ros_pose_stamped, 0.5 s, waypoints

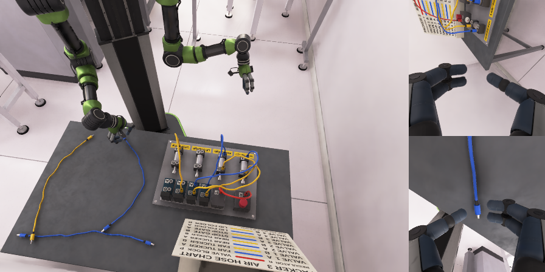R 294 -164 41, 0 0 -100, 29 -96 0, 31, tips 0 -25 130, 12 24 131, -12 23 131. L 384 480 199, 87 -17 -47, -44 21 -88, 31, tips 0 24 129, 12 -24 130, -12 -24 130. Base. Camera 996 -41 1073, -46 22 -86, 39 92 2
right_pose: {position: {x: 0.2936, y: -0.1643, z: 0.0414}, orientation: {x: -0.989, y: -0.145, z: -0.001, w: 0.001}}
right_gripper: {position: 0.0314}
right_thumb: {thumb_x: 0.0000, thumb_y: -0.0249, thumb_z: 0.1296}
right_index: {index_x: 0.0115, index_y: 0.0238, index_z: 0.1308}
right_middle: {middle_x: -0.0115, middle_y: 0.0234, middle_z: 0.1309}
left_pose: {position: {x: 0.3839, y: 0.4799, z: 0.1994}, orientation: {x: -0.504, y: 0.694, z: -0.375, w: 0.352}}
left_gripper: {position: 0.0307}
left_thumb: {thumb_x: 0.0000, thumb_y: 0.0242, thumb_z: 0.1294}
left_index: {index_x: 0.0115, index_y: -0.0235, index_z: 0.1302}
left_middle: {middle_x: -0.0115, middle_y: -0.0235, middle_z: 0.1302}
base: {forward: 0.0000, left: 0.0000, turn_left: 0.000}

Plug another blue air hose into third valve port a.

right_pose: {position: {x: 0.2936, y: -0.1644, z: -0.0007}, orientation: {x: -0.988, y: -0.151, z: -0.002, w: 0.000}}
right_gripper: {position: 0.0319}
right_thumb: {thumb_x: 0.0000, thumb_y: -0.0251, thumb_z: 0.1296}
right_index: {index_x: 0.0115, index_y: 0.0242, index_z: 0.1310}
right_middle: {middle_x: -0.0115, middle_y: 0.0241, middle_z: 0.1311}
left_pose: {position: {x: 0.3835, y: 0.4800, z: 0.1994}, orientation: {x: -0.504, y: 0.694, z: -0.376, w: 0.352}}
left_gripper: {position: 0.0311}
left_thumb: {thumb_x: 0.0000, thumb_y: 0.0244, thumb_z: 0.1295}
left_index: {index_x: 0.0115, index_y: -0.0238, index_z: 0.1303}
left_middle: {middle_x: -0.0115, middle_y: -0.0238, middle_z: 0.1303}
base: {forward: 0.0001, left: 0.0000, turn_left: 0.000}
